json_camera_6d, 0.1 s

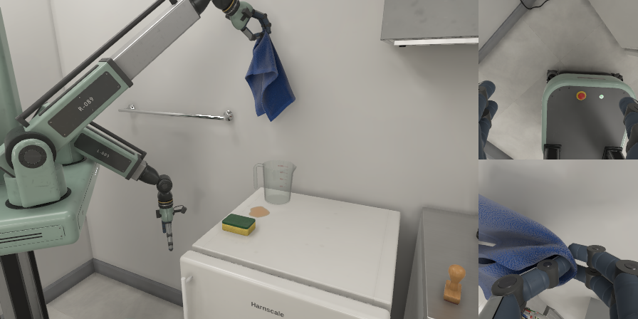R 86 -438 1146, 70 35 62, 42 -91 3, 0, tips 0 4 141, 12 18 145, -12 16 145. L -297 330 1368, 1 96 29, 30 28 -91, 126, tips 0 75 145, 12 -74 147, -12 -74 147. Camera 1379, -1 -96 -29
{"right": {"position": [0.086, -0.438, 1.146], "rotation": [-0.577, -0.236, 0.782, 0.417, -0.908, 0.034], "gripper": 0.000, "thumb": [0.000, 0.004, 0.141], "index": [0.012, 0.018, 0.145], "middle": [-0.012, 0.016, 0.145]}, "left": {"position": [-0.297, 0.330, 1.368], "rotation": [0.953, -0.102, 0.285, 0.303, 0.276, -0.912], "gripper": 0.126, "thumb": [0.000, 0.075, 0.145], "index": [0.012, -0.074, 0.147], "middle": [-0.012, -0.074, 0.147]}}

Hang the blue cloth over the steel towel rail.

{"right": {"position": [0.050, -0.460, 1.189], "rotation": [-0.639, -0.224, 0.736, 0.386, -0.921, 0.055], "gripper": 0.000, "thumb": [0.000, 0.027, 0.124], "index": [0.012, -0.004, 0.136], "middle": [-0.012, -0.005, 0.136]}, "left": {"position": [-0.297, 0.330, 1.368], "rotation": [0.953, -0.102, 0.285, 0.303, 0.276, -0.912], "gripper": 0.126, "thumb": [0.000, 0.075, 0.145], "index": [0.012, -0.074, 0.147], "middle": [-0.012, -0.074, 0.147]}}
